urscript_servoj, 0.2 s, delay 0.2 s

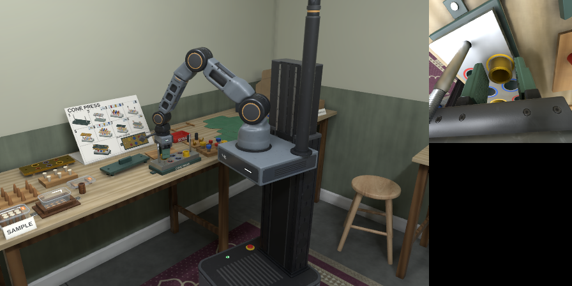R joints 54 46 105 1 30 -53, 326 -361 66, 1 0 -100, -3 -100 0, 40. Torso joints 547. Base. Camera 973 1133 733, -50 -79 -35, -85 53 -1
servoj([0.9389, 0.7979, 1.8240, 0.0096, 0.5151, -0.9208])
rq_move(146)
set_torso([0.547])
set_base([0.000, 0.000, 0.0000])

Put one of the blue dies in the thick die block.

servoj([1.0325, 0.7709, 1.7489, 0.0015, 0.6174, -0.9916])
set_base([0.000, 0.000, 0.0003])
